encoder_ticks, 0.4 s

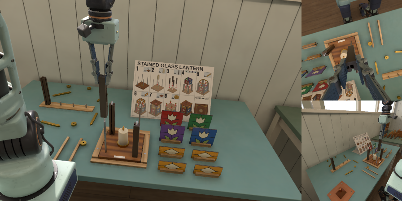R joints -25 -21 -41 115 -13 81 -12, 290 -140 357, 1 1 -100, 0 100 1, 22. Torso joints 357. Base. Camera -325 -319 657, 86 2 -51, 7 -99 8
1760,1811,1584,3358,1898,2969,1917,22,357,0,0,2048

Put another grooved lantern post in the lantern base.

1762,1812,1581,3375,1898,2950,1916,0,357,0,0,2048
